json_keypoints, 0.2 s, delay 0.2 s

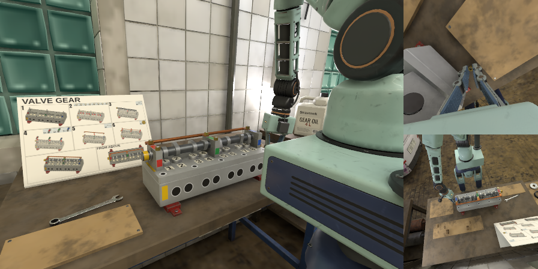R 379 -214 857, 5 9 -99, -45 -88 -11, 13. Base. Camera -89 393 1159, 81 -52 -27, -53 -85 2
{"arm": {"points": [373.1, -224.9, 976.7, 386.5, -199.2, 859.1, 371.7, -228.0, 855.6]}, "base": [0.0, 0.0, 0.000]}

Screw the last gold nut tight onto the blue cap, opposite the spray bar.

{"arm": {"points": [374.2, -228.8, 1047.5, 377.6, -203.4, 929.5, 377.0, -231.0, 926.8]}}
